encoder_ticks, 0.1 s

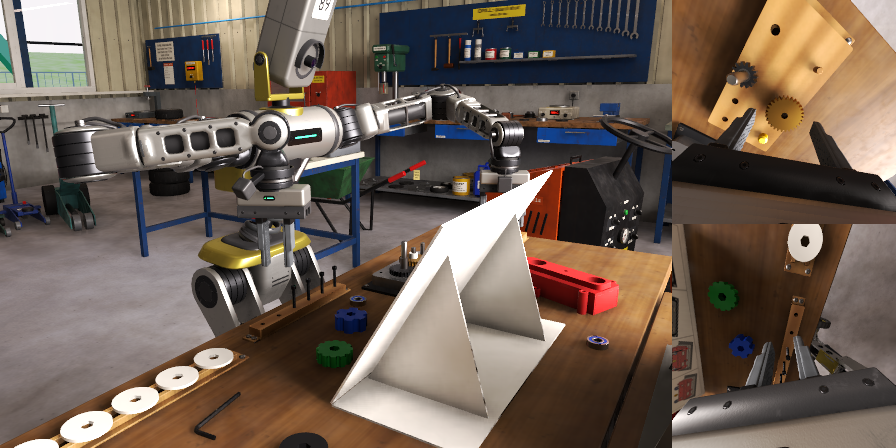R joints 110 82 -102 126 -83 95 -73, 330 -331 132, 1 0 -100, -89 -45 -1, 28. L joints 112 57 -121 97 -79 76 -30, 458 315 78, 0 -1 -100, 91 42 0, 76. Torso joints 380. Base. Camera 944 -956 412, -60 76 -25, 79 61 -2
3304,2984,893,3479,1106,3129,1212,28,3320,2699,673,3152,1144,2917,1710,76,380,0,0,2048

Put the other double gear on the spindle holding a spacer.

3304,2984,893,3479,1106,3129,1213,28,3296,2691,669,3145,1128,2893,1715,76,380,0,0,2048
